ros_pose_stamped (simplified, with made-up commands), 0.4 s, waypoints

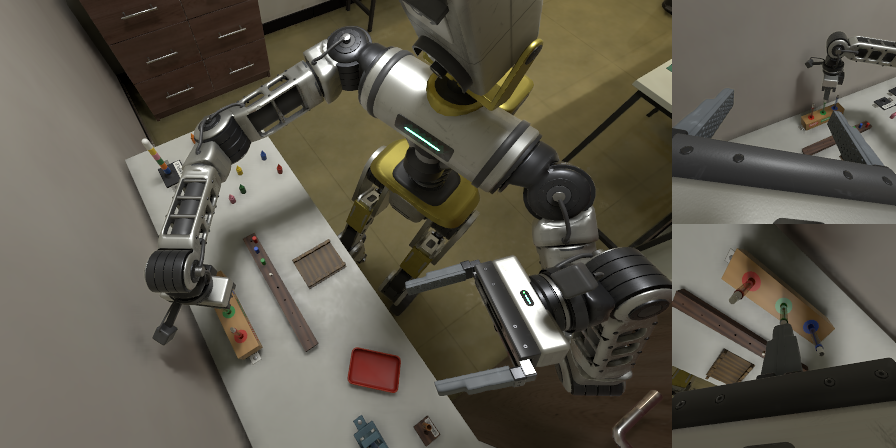R 547 -130 958, 1 0 -100, 59 -81 1, 0. L 380 190 1245, 77 -56 -31, -63 -71 -30, 110. Base. Camera 499 133 1634, -34 -27 -90, -67 74 3
right_pose: {position: {x: 0.5465, y: -0.1299, z: 0.9577}, orientation: {x: 0.951, y: 0.310, z: 0.005, w: 0.001}}
right_gripper: {position: 0.0000}
left_pose: {position: {x: 0.3797, y: 0.1896, z: 1.2450}, orientation: {x: 0.719, y: -0.369, z: 0.582, w: 0.089}}
left_gripper: {position: 0.1100}
base: {forward: 0.0000, left: 0.0000, turn_left: 0.000}

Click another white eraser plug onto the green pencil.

right_pose: {position: {x: 0.5444, y: -0.1326, z: 0.9407}, orientation: {x: 0.951, y: 0.308, z: -0.008, w: 0.001}}
left_pose: {position: {x: 0.3832, y: 0.1888, z: 1.2441}, orientation: {x: 0.720, y: -0.369, z: 0.580, w: 0.089}}
